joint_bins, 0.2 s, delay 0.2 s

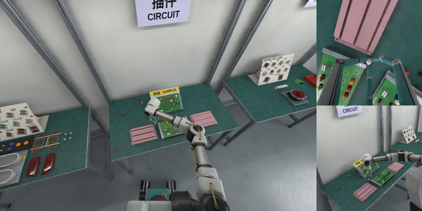R joints 74 9 -85 70 72 -86 52, 655 33 808, 0 0 -100, 99 15 0, 15, tips 0 -14 199, 12 7 199, -12 7 199. Torso joints 365. Base. Camera 78 -4 1881, 58 0 -81, 0 -100 0

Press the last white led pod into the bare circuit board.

124 126 127 138 124 127 146 1 128 128 128 128 128 128 128 128 128 128 128 128 128
